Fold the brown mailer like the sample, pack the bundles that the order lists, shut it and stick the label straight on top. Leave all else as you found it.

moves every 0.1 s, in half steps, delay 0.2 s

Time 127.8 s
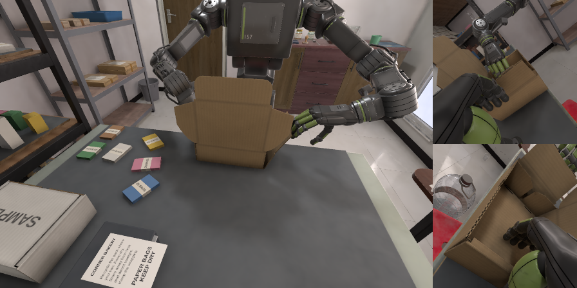C537 R496601386496600494598503478082t515498624i521595625m504595626r488595621l472596606e448553460 L565584370464593510590537476056t515489624i521418625m504418625r487417622l473415609e638547423

R502522501t500501501
Rt499502501 Lm499499500
hold
Rt499505501
Rt499506501m500501500
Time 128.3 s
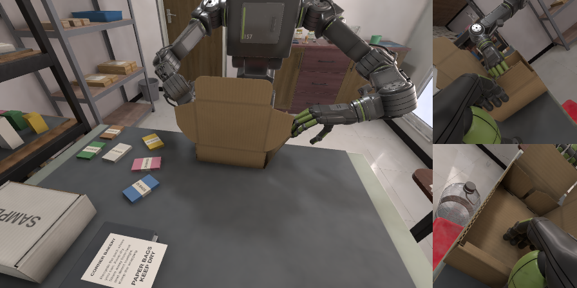C537 R497602386498600500597502477086t516494624i521595625m504595625r488595621l472596606e449553459 L565583371464593510590537476056t515489624i521418625m504418625r487417622l473415609e637547423

Rt498507502 L495496502501500498500
L483488510500498496500
Rt498507501 L467482519499496493500m501500500
Rt498509501 L454478523497494490500
Rt499506501i500498500m500498500r500494500l500495502 L444478521498496488500
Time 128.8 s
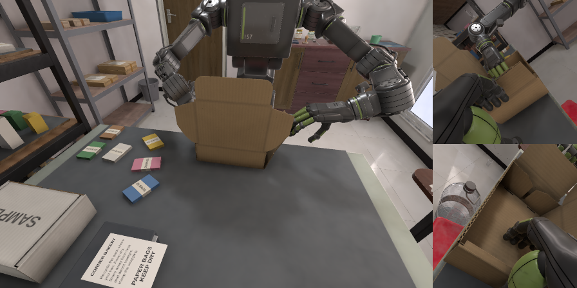C537 R496602386497600500597502477085t515495624i521595625m504596625r488595621l472596606e449553459 L562582373467594509591534477056t515489624i521418625m503418625r487417622l473415609e638546423

Rt500507501i500496500m500498500 L439482518497498490500
L445488513497500492500
Rt500506501 L460494508498500495500
Rt499503501i500500501 L477496504500500496500
Rt499501501 L490498503
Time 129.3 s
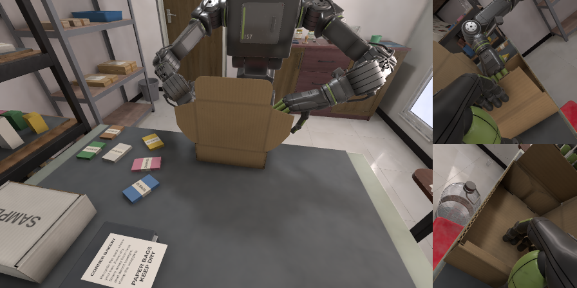C537 R496602386497600500597503477080t516499624i521592625m504595625r488590621l472592608e449553459 L549578377475597506594526479056t515489624i521418625m504419625r487417622l473415609e633545420

Ri500501500 Lm500498501
Rt499502501m500501501 Lm500497501
Rt499506501m500500501
Rt499508501i500499500
Rt499510501m500499500
Rt499507501 L501502498
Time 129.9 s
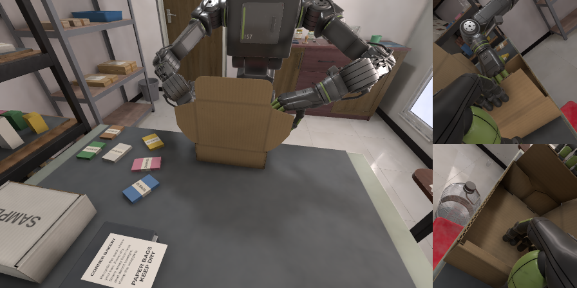C537 R496602386498600500597502477082t516496624i521593626m504594625r488590621l472592608e449553459 L547578377476597506594525479056t515489624i521418625m504418626r487417622l473415609e633545419

Rt499503501i500501500m500501500 L501502496
Rt498501501 Lm500499499
hold
Rt499503501i500502500
Rt499505501i500501500 L500500500m499499500
Rt499508501i500499500m500499500 L488504504499500497500
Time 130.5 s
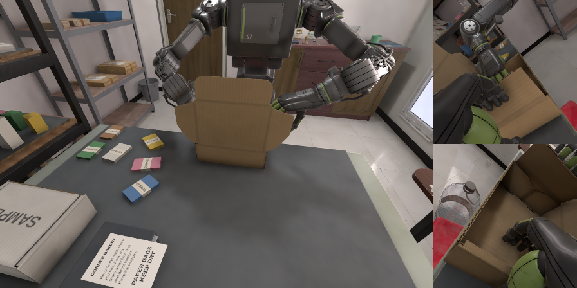C537 R496602386498600500597502477084t516494624i521592626m504594625r488590621l472592608e449553459 L547578377476597506594525478056t515489624i521418625m504417625r487417622l473415609e632545419

Rt499510501i500498500 L474512507499500493500e487494490
L462522508499500491500
Rt499505501i500500501 L460534508498500488500
Rt499502501i500501500m500501500 L465546506497500486500
Rt499501501 L474550500498500484500i500497501m500499501
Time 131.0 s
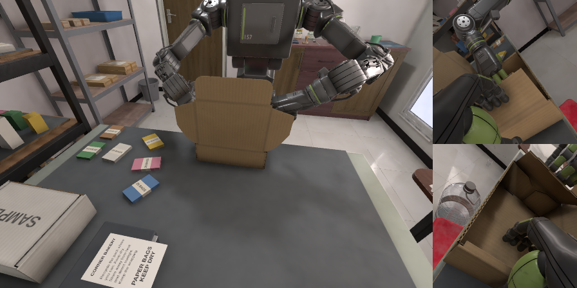C537 R496602386498600500597502477079t516499624i521592626m504594625r488590621l472592608e449553459 L541582379482598504596519478055t515489624i521420625m504418625r487417622l473415609e628545417

Rt499501500i500502499 L486548488497498486500
L495540474498498488500i500499500
Rt499502501 L505530476497500490500
L510522487497500490500i500501500
Rt499502501i500502500 L511514494m500502500
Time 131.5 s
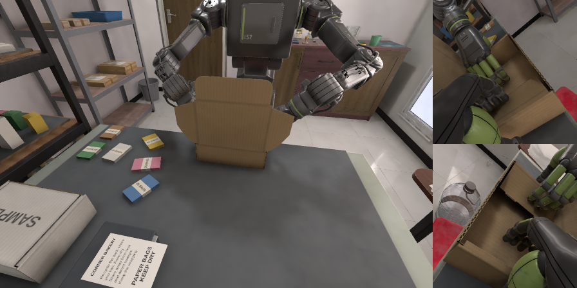C537 R496602386498600500597502477083t516495624i521592625m504594625r488590621l472592608e449553458 L538593375493600502597508478058t515489624i521417625m504415626r487417622l473415609e620546415

hold
Rt499508501i500500501 Lm500502500
Rt499510502i500498501m500499501 Li499502500
L503502497499500497500t500495500i499500500m500501500r500505500l500505500
Ri500499500 L503508497493500491500t500488500r500512500l500512500
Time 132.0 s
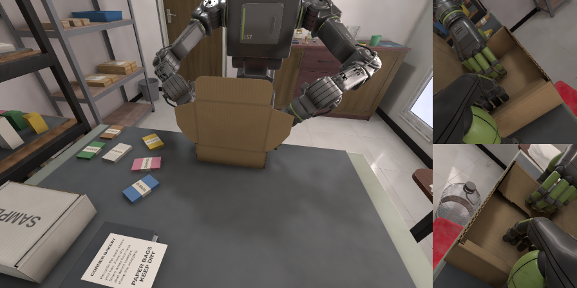C537 R496602386498600500597502477082t516496624i521592626m504595625r488590621l472592608e449553458 L539595375495600502597505478057t515489624i522417626m504417626r487417622l473415609e619546415

R506520502t499507501i500498500 L504516500484498481500t500488500r500512500l500512500
L506522502481498477500t500489500r500499499l500512500
L506522500482498480500t500491500l500512500
L506520500484498485500t500491500m500499500l500511500
L508516501488498493500t500490500l500499500
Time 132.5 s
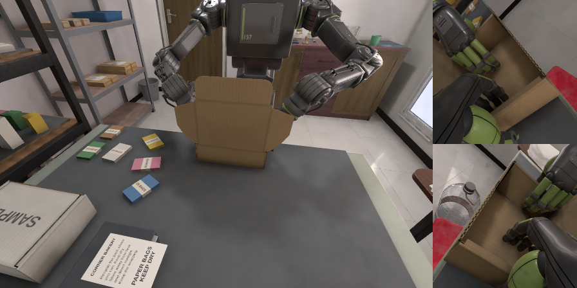C537 R496602386498600500597502477080t516499625i521592626m504595625r488590621l472592608e449553459 L539599375509599489597488479042t515474624i521417626m504417626r487422621l473432609e619544414

Ri500499500 Lt500499499i500503499m500503499r501500500l500487500
Rt499503501i501500500 Lt500497498i500506499m500506499l500489500
Rt499501500i500501500 L510508497503500503500i500507500r500501500
Rt499501500 L516506498501502507500i500506500
Rt499504501i499500500 L521504496500502515500t500499500
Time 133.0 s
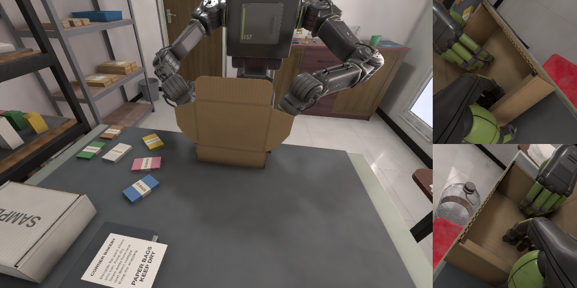C537 R496602386498600500597502477081t516498625i521592626m504595625r488590621l472592608e449553459 L540600375511598483597485480032t516466623i521419625m504419625r488421621l472423610e620545415

Rt499503501 L523504496499502523500e538512518
Rt500502501i500501500 L523500496496504526500
Rt500505501i500499500 L523494496493506527500t500499500i500506500
Rt500506500i500498500 L520490497491506529500t500498500i500507500m500505500
L516486498491504527500t500497499m500505499
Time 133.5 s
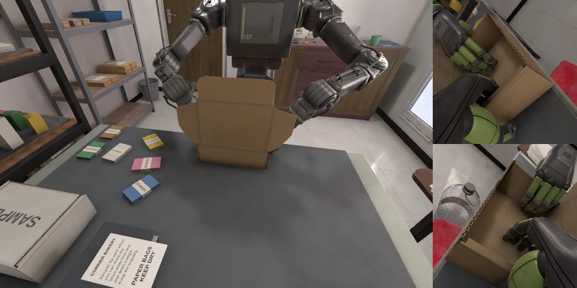C537 R497602386499600500598501478082t515499625i521594626m504597625r488590621l472592608e450553458 L543601374491598481597504476032t516465623i521417625m504418625r487421621l472423609e629548420

Rt500503500 L514488497495502517500t500497499i500509499m500506499
Rt500503500i500495500m500495500r500499500l500499501 L510490497t500496499i500509499
Rm500494500r500498500l500498501 L506492496499500504500t500496499i500510499m500506499r500502500
Lt500496499
Ri500494501m500494501r500498500l500499500 Lt500497499i499510499m500506499
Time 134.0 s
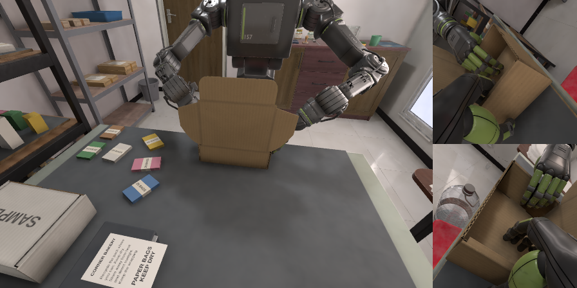C537 R498602386500600500598500478076t515505625i521594625m504597624r488589621l472590609e450554458 L544600374478595478595516473026t516460622i521418625m504420626r487421621l472423609e633551423

Rt500499500i500495501r500498500l500499500 Lt501496499i499511499r500502500
Rt500498500 Lt501496498i499512498m500507498
Ri500496500 Lt501496498r500502500
Rt500498500m500495501 Lt500495498i500513498m500507498r500502500
Rt500498500 Lt500494498r500503500
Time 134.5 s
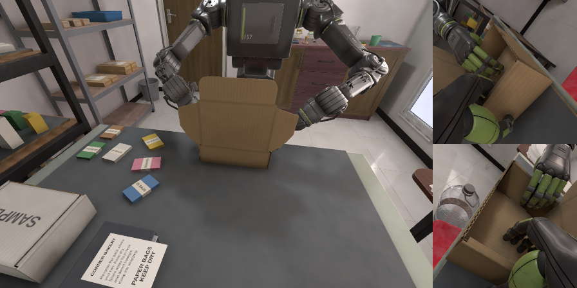C537 R498602386500600500598500478077t515503625i521594625m504596624r488586621l472588609e450554458 L543600374478595478595516473021t516456620i521420625m504421625r487423621l472423609e633552423

L508492497500498500500i500513498m500507498
L503492497502496490500t501493496i499514498m500508498
Ri500498501 L499496497505494478500t501491496i499515498r500503500
Rt500499500 L497498497505492472500t501490496
L497502497506492470500t501488495r500503500l500501500
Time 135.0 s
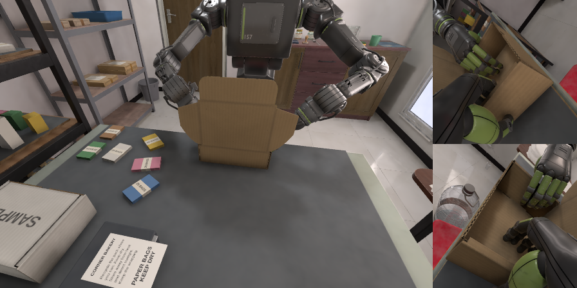C537 R498602386500600500598500478078t515501625i521593625m504596624r488586621l472588609e450554458 L543600374486597479596509475020t516457620i521421625m504423625r487425621l472423609e631549421

L498508495506492468500t501488495
L496512494507490466500t501491496i500510499m500504500
L500512496505492476500t500492497i500508500m500502501r500501500
L504514495503496488500t500492497i500505500
Lt499493497i499504500m500500501
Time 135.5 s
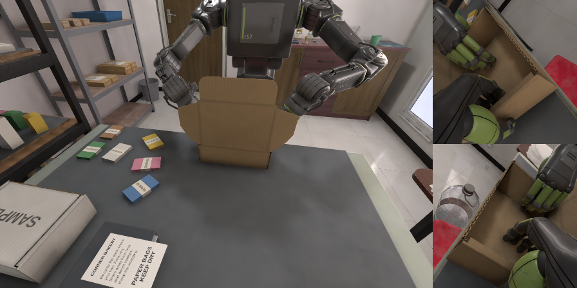C537 R498602386500600500598500478079t514500625i520593626m504596625r488586621l472588609e450554458 L542599374510598483597486481021t517461622i521424625m504425624r487427621l472424609e622544415

Lt499495498i499502500
Lt499494498
Lt501483493i500507500m500502501
L509514495t502472486i500514498m500505500r500502500l500501500
L511514494501498498500t503471484i500515497
L516514493501500503500t503471484i499516497m500507499l501501500
L520512493500502511500l501501500
L522510494499502519500r500503500
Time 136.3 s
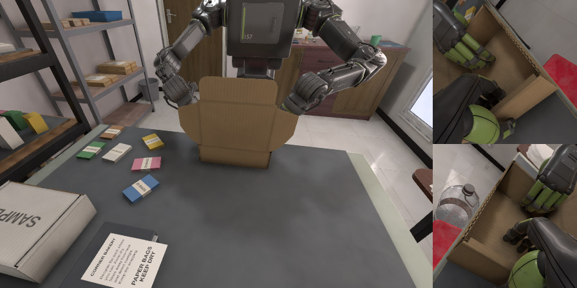C537 R498602386500600500597500478079t514500625i520593626m504596625r488586621l472588609e450554458 L542599374510598483597487481020t517459622i522424625m504425625r487427621l472425609e623544416

L522506494497502525500t502477487i499516497m501507499l500501500
L519502495493504527500i499517497m501508499r501505499
L517496496490504526500t502483491i499517497m500509499r501506499
L514490497490504524500t502485492i499516496m500509498l500501500
Ri500498500 L512486496493502517500i500517496m500510497e523504513
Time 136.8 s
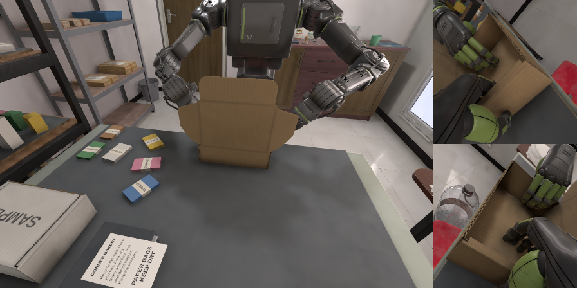C537 R498602386500600500598500478079t514500625i521593626m504596625r488586621l472588609e450554458 L545601374488597481597507476004t517447617i521429625m505428625r488428621l473426609e632550422

Rt500499500i500501500m500500501r500510500l500508497 Lt502485492l500501500
Rt500498500i500502500l500506498 Lt502484491r500504499l500501500
Lt502483490
Rm500498501r500502500l500502499 Lt502482490r500504499l500501500
Rm500497501
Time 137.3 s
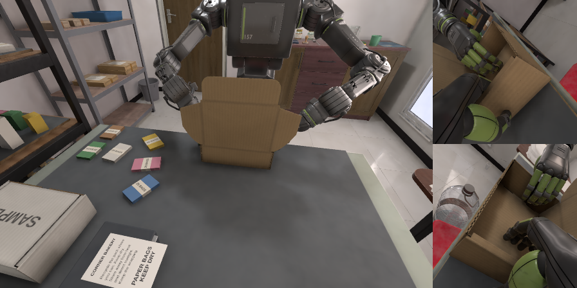C537 R498602386500600500598500478083t514499625i521596625m504598624r488595621l472595607e450554459 L546601373480595478596515475003t516449618i522431625m504430625r488430621l473427609e635551424

Rm500496502
R499498502500500500500i501499500m500495502l500500501 L499500502500500500500
Rl500499501
Ri500499500l500501500 L501496503i499516496m500509497l500502500
R501500503m501500500l500501500 L501496503
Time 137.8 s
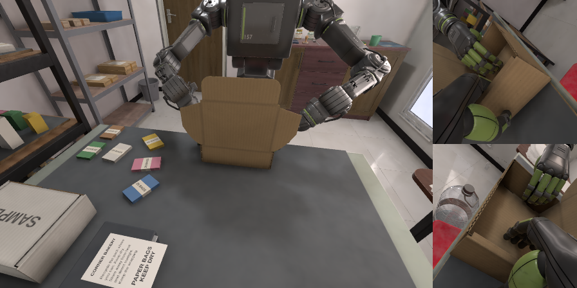C537 R498602386502600500598498478082t514498625i521596625m504595626r488596621l472596606e450554459 L546601373480596478596514475003t516448619i522431625m504430625r488430622l473428609e634551423

hold
R494504504500500504500 L500492500499498504500
R486512507501500509500m500501499 L498484499496498509500
R483516510502502512500 L496482499496498511500
R485518509 L498486499497498507500
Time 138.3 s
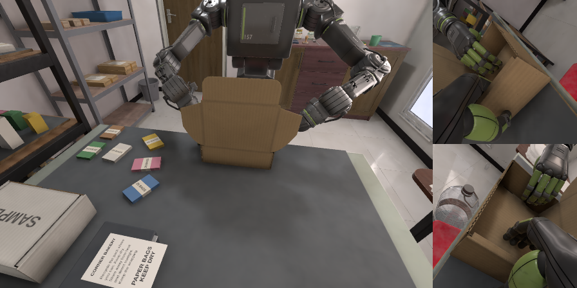C537 R497602385500600499597500478083t514498625i521595625m504596625r488596621l472596606e449553459 L546600373479595478596515475003t516449619i521431625m504431625r488430622l472429610e635551424

Rm500494501
hold
Ri501496501m500491502
Ri501495501m500490502 L500488500494500504500t502486493i499511497m500507497
Rm500489502 L499488502486498503500t501489495i499510497m500506497r500503499
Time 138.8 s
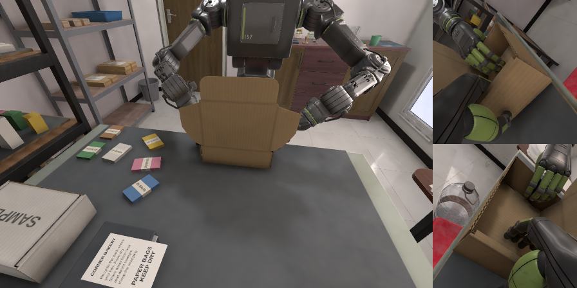C537 R496602386499600499597501477086t514498625i521598625m504601624r488596621l472596606e449553459 L546600373478595477596517476003t516450619i521432625m504431625r488430622l472428610e635551424

Ri500495501m500488502 L499490504480496503500t501491496i499509498
Ri500495501m500488502 L500492504476496501500i499508498m500505497
Ri500495501m500487502 L500492504477496499500
Rm500487502 L499494502479496498500t500491496i500507498r500502499
Ri501495501m500486502 L499494502479494498500t500492497m500506498l501501499
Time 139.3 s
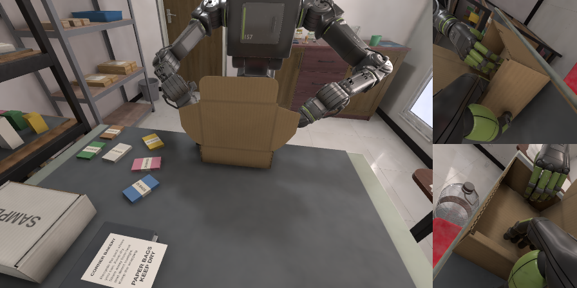C537 R496602386499600499597501477084t514498625i521596625m504599625r488596621l472596606e449553459 L546599373480591465596512476004t516450620i521432625m504431625r488430622l472428610e639551426

L500494504477494497500
Rm500485502 L500494504477496497500
L501496503477496497500
Ri500498500m501485501 L499496502477496497500
Ri500499500m501484501 L499494502477494497500
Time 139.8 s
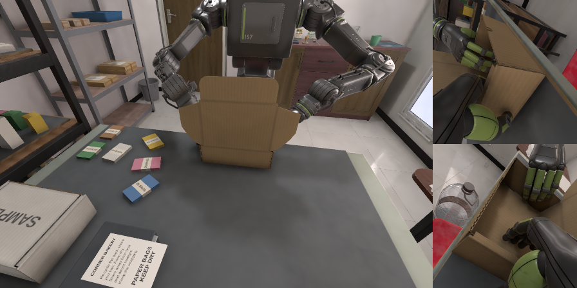C537 R496602386499600499597501477082t514498625i522593626m504598625r488596621l472596606e449553459 L546599373484584448597505478005t516450620i522431625m504430625r487429621l473428609e641552428

Ri499500500 L501500503475496498500m500507497
Ri499501500m501483501 L503506503471498503500
Ri499502500m501484500 L503512503472498506500r500502500
L503516503477498504500r500501500l499501500
Ri500502500 L503520503482500501500
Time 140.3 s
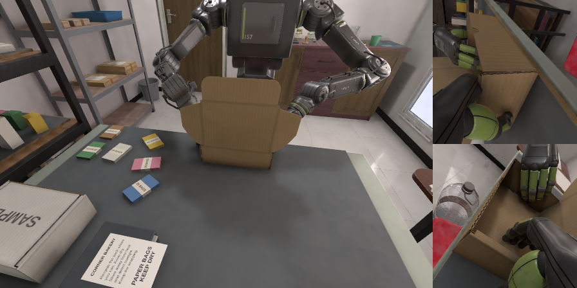C537 R496602386499600499597501477081t514498625i521593626m504595626r488596621l472596606e449553459 L545599373485571431598501480005t518451621i522431625m504431625r488430621l473429609e643557433

Ri501501499 L505522504t497491496i499506499m500506498r500502499
Ri501501499m500491500 Lt498490495i499509498m500505499
Rm500493501 L505522504l500501500
Rm500495502
R487510501m499497502 L496514499t500482490i499514496m500508498r500503500l501502500
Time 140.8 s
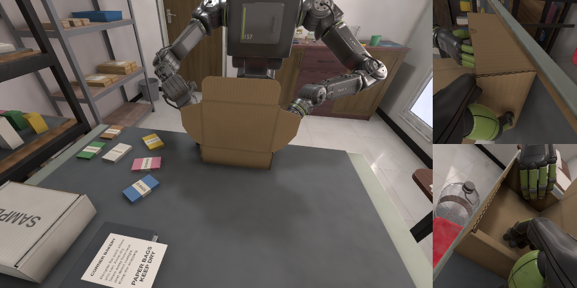C537 R496602386498600499597502477079t514498625i521595625m505588624r488596621l472596606e449553459 L545599373484568428598503481005t519452621i522432625m504431625r487430621l472430609e643558434

R479500494504502506500m499499502 L480500492488502497500t500479488i499515495m500509497
R461496484502504505500m499499501 L459492479487504499500
R442498477500506504500m499501501 L436494466487506501500t500478487r500504499l500501500
R438502477501506503500m499504501 L435496468489506500500
R450502484501506503500m500506501 L451496478494504500500l499501500
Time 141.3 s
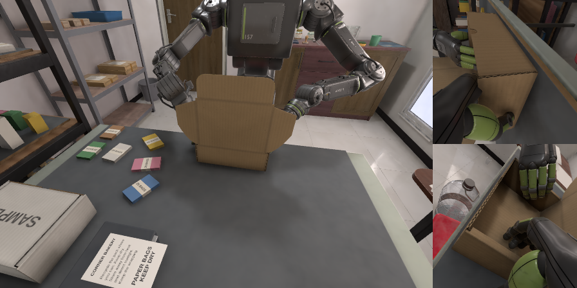C537 R489601383497600500597503475078t514498625i521595625m504587626r488596621l472596606e448551458 L538598369482566427597501478004t519452621i522433625m504432625r487431621l473431609e637558430

R471502493m499507500 L470496488
R487504499m499508500
Rm499509500 L496496500495500502500
Rm499508500 L497496503
Rm500508500
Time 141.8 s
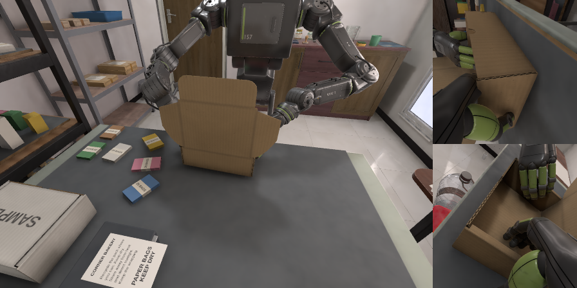C537 R482601381496600501596504473080t514498625i521595625m504591625r488596621l472596606e448550457 L531598365481565426597500475004t519452621i522434625m504433625r487432621l472432609e630558426

Rm500508500 B500497504
B500488515
B500476532
R495504502 B501463548
B501454559
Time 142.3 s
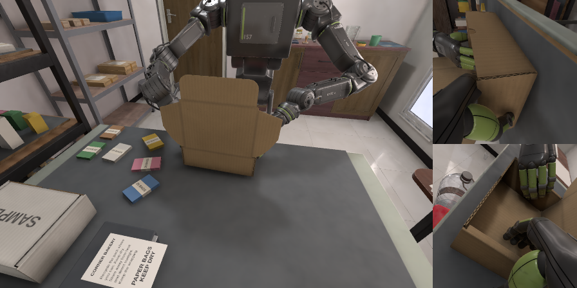C537 R484601378496600500597504477083t514498625i521595625m504597625r488596621l472596606e446550454 L533598365484565426598501479004t519452621i522434625m504433625r487432621l472432609e629558431

Rm500503501 B502448566
Rm500502501 B502446569
Rm500501501 B502447568
Rm500500501 Ll501501500 B502453562
Rm500499501 B502461551
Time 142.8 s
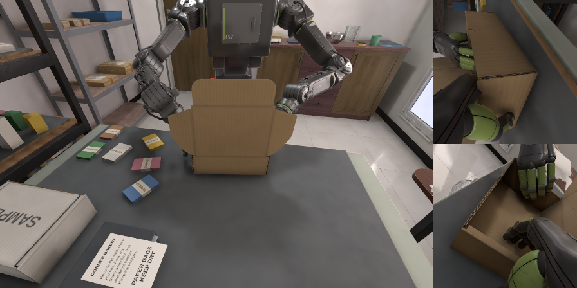C537 R489601369497600499600503501084t514498625i521595625m504599625r488596621l472596606e435550433 L539598368503565424600500503004t519452621i522434625m504433625r487432621l472432609e618558454

B501472537
Rm499499500 B500484521
Rm499499500
Rm499499500
Rm499498500 L504496501496498500500
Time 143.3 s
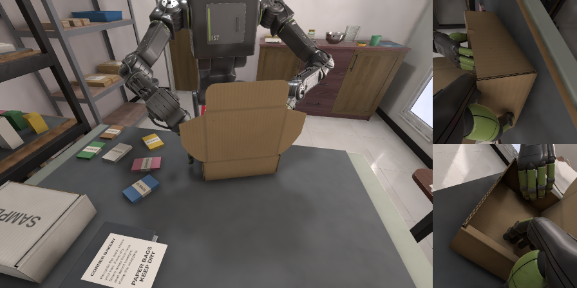C537 R493601364497600499599503513083t514498625i521595625m504597625r488596621l472596606e432550421 L543598370511565425599500515004t519452621i522433625m504433625r487432621l472432609e611558465

hold
Rm500498501
hold
Rm501497501
Rm501496501 L501498503496500500500
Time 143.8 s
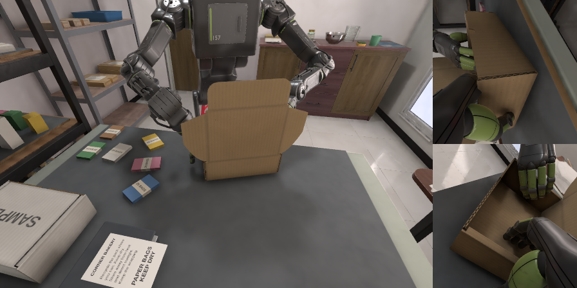C537 R493601364497600499599503513083t514498625i521595625m503598625r488596621l472596606e432550422 L543598370512564424599500516004t519452621i522434625m504433625r487432621l472432609e611558465

hold
Rm501495501
R499500502500500500500 L499498502500500500500t500487494i499508498m500504499r500502500l499500500
R499502502 Lt500499500i500501500m500501500r500501500l500501500
R499506502m500496500 Lt500502500i500498500m500498500r500498500l500498500
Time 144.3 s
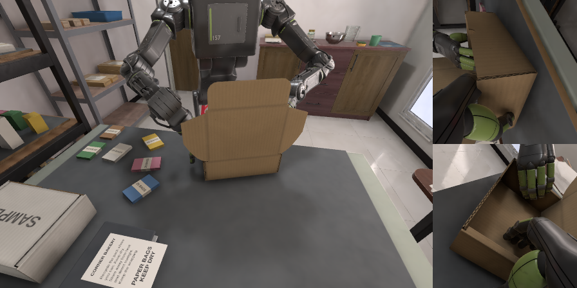C537 R494601364497600499599503513082t514498625i521595625m504596626r488596621l472596606e432550422 L543598370511565425599500515004t519452621i522433625m504433625r487432621l472432609e611558465

R497510501m500497500 Lt500503500i500496500m500496500r500496500l501495500
L503486503t498515501i500491500m500491500r500494500l500490500
R499502502 L507462503t497534502i500478500m500480500r500480500l500481500
Rm500499500 L512434503499498504500t497544502i500470500m500471500r501476501l500478498
Rm499500500 L509412506499496508500i499481501m500480500
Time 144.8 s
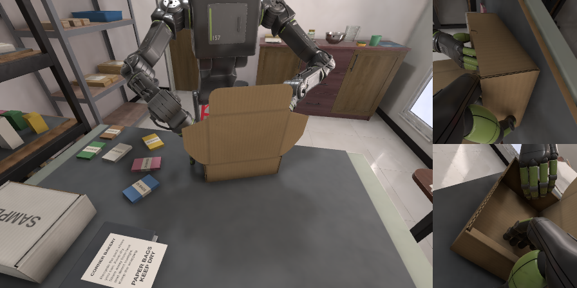C537 R494602364498600499599503513081t514498625i521595625m504593625r488596621l472596606e432550422 L544594370511564424599500515033t517469624i522421625m504421625r487422622l472420610e612557465

Rm500501500 L505414509500492517500t499517500i499494500m500493500r500491499
Rm500502500 L503432508498486525500l500497499
L501452509498482532500
R499502502m500502501 L496464511497480533500
Rm500502501 L492466510497480533500
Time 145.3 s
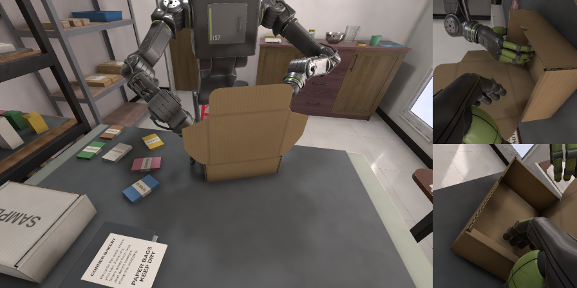C537 R494602364497600499599503513081t514498625i521595625m504594625r488596621l472596606e432550422 L545576371507565425595518525084t515502625i521403626m504403626r487403621l472404607e616555467

Rm500502501 L484466509497482533500
L478466506497482533500
L474464505499482534500
Rm500502500 L474464505497482533500
L474464505498482532500
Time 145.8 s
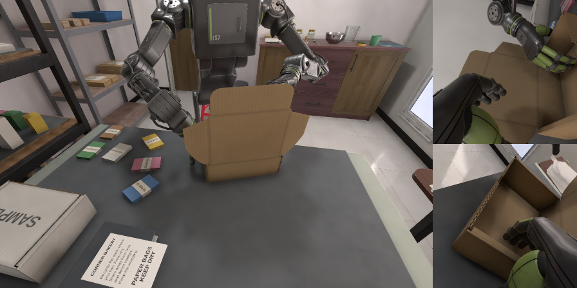C537 R494602364498600499599502513082t514498625i521595625m504595625r488596621l472596606e432550422 L540567373499566425579547540084t515502625i521403626m504404626r487403621l472404606e608567472

L474462507498482532500
L474460505497480533500
Rm500500501 L473460504497480533500
L473462504498482532500
Rm499499501 L473460502500482532500e427524499
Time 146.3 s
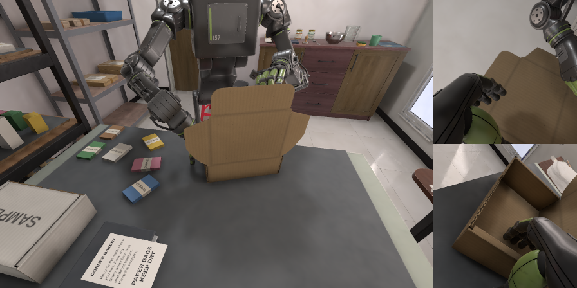C537 R494602364498600499599503513083t514498625i521595625m504597625r488596621l472596606e432550422 L533556374492563423553568550084t515502625i521403626m504404626r487403621l472404606e590580475

L473458502499482534500e438512492
Rm500498501 L471456497497482533500e447506487
L471456491495482533500e448502484
Rm500498500 L478464470488484530500e462494476
Rm500498500 L493480432480488522500e484484470
